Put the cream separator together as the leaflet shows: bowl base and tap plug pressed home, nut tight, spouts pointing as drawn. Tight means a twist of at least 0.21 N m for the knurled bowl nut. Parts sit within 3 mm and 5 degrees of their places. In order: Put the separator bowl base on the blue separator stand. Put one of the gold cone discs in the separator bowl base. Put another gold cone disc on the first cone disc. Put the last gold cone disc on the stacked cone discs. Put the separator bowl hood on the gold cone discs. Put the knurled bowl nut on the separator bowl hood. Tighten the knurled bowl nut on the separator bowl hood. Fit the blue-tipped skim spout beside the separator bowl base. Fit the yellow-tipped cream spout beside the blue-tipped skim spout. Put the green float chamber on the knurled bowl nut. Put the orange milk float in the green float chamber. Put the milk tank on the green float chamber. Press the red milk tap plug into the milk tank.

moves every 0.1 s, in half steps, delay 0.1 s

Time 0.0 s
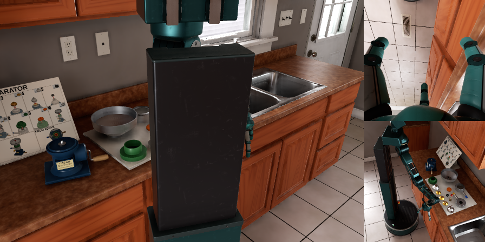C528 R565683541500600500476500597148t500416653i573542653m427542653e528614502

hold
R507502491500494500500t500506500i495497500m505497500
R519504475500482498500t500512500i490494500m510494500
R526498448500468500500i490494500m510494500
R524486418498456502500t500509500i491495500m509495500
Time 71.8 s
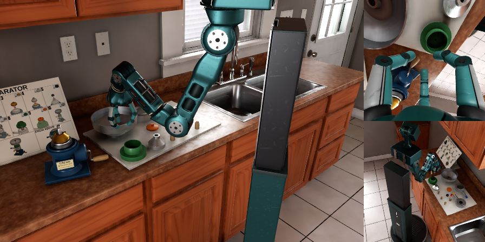C528 R446651528500600500552500414043t500470652i526515652m474515652e509636496

R617548546
R610550543
R587546536502502500500
R559540525
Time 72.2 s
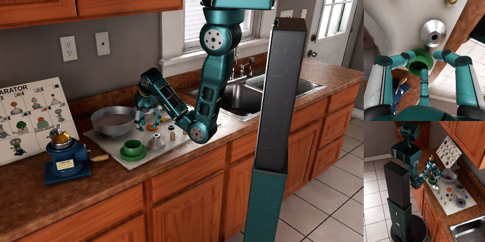C528 R470662538499600499550500413043t500470652i526515652m474515652e528640491

R530526512
hold
R502504502
hold
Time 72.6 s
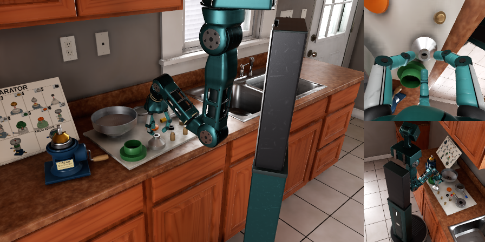C528 R473665540499600500550500413043t500470652i526515652m474515652e531640489

hold
hold
R504518500
R502534498
R502538498
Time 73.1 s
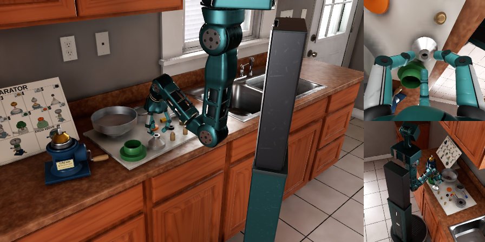C528 R473667540500600500550500413043t500470652i526515652m474515652e532640488

R502528500500500500500
hold
hold
hold
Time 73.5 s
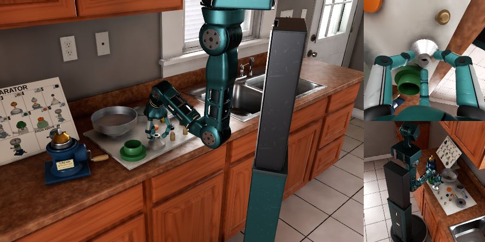C528 R473671540500600500550500413043t500470652i526515652m474515652e533640487

R502504500t500505500i495497500m504497500
Rt500510500i491495500m509495500
Rt500508497i490494496m510494496
R504502501t500501500i499499500m501500500
Rt500499500i501500500m502499500
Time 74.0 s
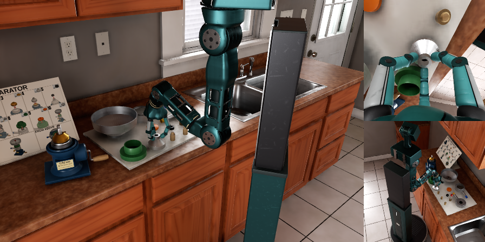C528 R473672540500600500550500413027t500477651i519511651m482511651e533640487

Rt500509497i489494495m510494496
Rt500521490i475485485m525486485
Rt500526486i469482478m530483478
R502498500t500521489i474485483m525486483
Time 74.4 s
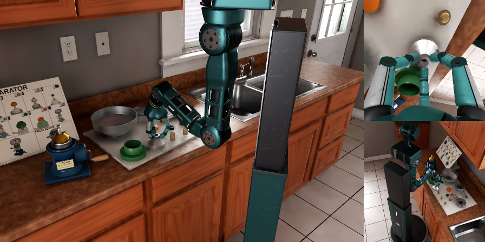C528 R473672540500600500550500413023t500479651i517510651m484509650e534640487

R502488500m524486484
R498472500m523487485
R486442498
R465418492
